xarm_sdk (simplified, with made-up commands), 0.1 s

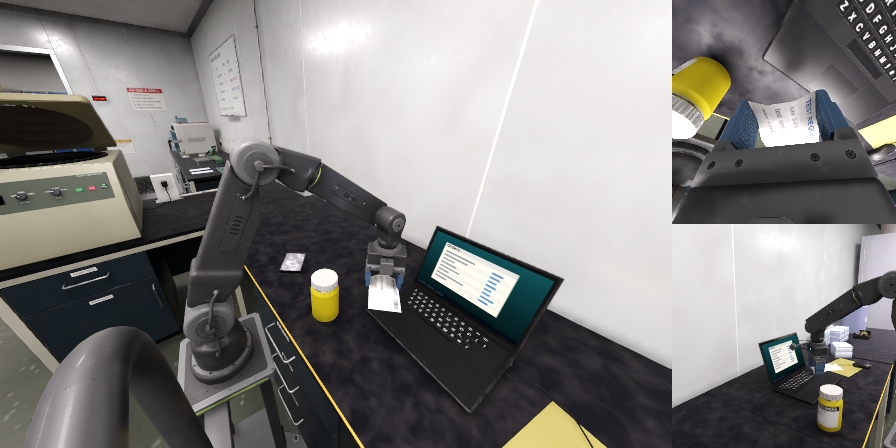R 414 -59 153, 0 1 -100, 79 -62 -1, 71. Camera 65 -420 567, 44 78 -44, 87 -49 0
arm.set_servo_cartesian([413.6, -59.4, 153.2, -179.7, -0.2, 51.8])
arm.set_gripper_position(639)

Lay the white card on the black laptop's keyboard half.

arm.set_servo_cartesian([428.4, -78.0, 141.2, -179.7, -0.2, 61.3])
arm.set_gripper_position(634)
